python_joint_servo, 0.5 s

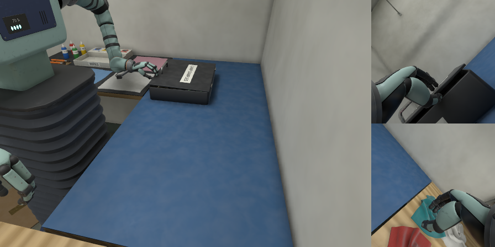R joints -26 95 10 130 72 -50 56, 348 -389 243, 0 0 -100, 100 9 0, 29, tips 12 19 105, 18 60 105, 3 60 105. L joints -24 74 -49 108 -70 -77 172, 250 423 89, 74 4 -67, -67 -4 -74, 16, tips 13 -27 103, 18 -55 106, 4 -56 106. Torso joints 357. Base. Camera 662 -528 527, -21 79 -58, 97 25 0
right.servo_j([-0.447, 1.651, 0.174, 2.263, 1.257, -0.877, 0.984])
right.gripper.move(0.029)
right.move_thumb(0.012, 0.019, 0.105)
right.move_index(0.018, 0.060, 0.105)
right.move_middle(0.003, 0.060, 0.105)
left.servo_j([-0.418, 1.293, -0.851, 1.877, -1.227, -1.343, 3.010])
left.gripper.move(0.016)
left.move_thumb(0.013, -0.027, 0.103)
left.move_index(0.018, -0.055, 0.106)
left.move_middle(0.004, -0.056, 0.106)
torso.move(0.357)
base.move(0.000, 0.000, 0.000)

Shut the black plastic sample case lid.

right.servo_j([-0.437, 1.654, 0.163, 2.263, 1.255, -0.876, 0.988])
right.move_thumb(0.013, 0.018, 0.105)
right.move_middle(0.003, 0.061, 0.105)
left.servo_j([-0.425, 1.265, -0.833, 1.852, -1.255, -1.319, 3.011])
left.gripper.move(0.024)
left.move_thumb(0.012, -0.018, 0.105)
